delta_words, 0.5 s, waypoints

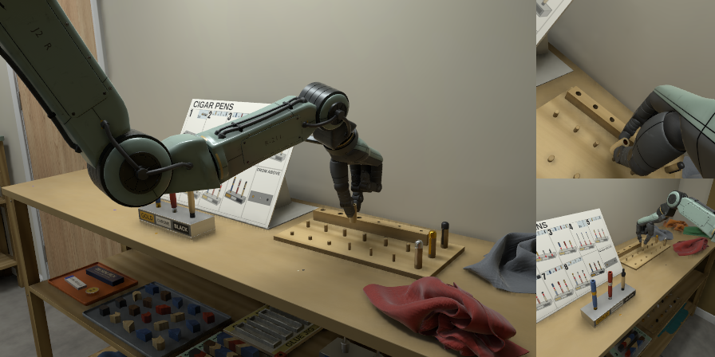R 160 330 998, 5 100 5, 61 -7 79, 0, tips 19 42 148, 21 70 150, 8 52 79, -13 49 71. Camera 414, -1 26 97, 100 4 0

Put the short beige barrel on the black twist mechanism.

R left 111 up 36 away 34 tipaway 0 open 1t502513496i502488496m500501496r500501497
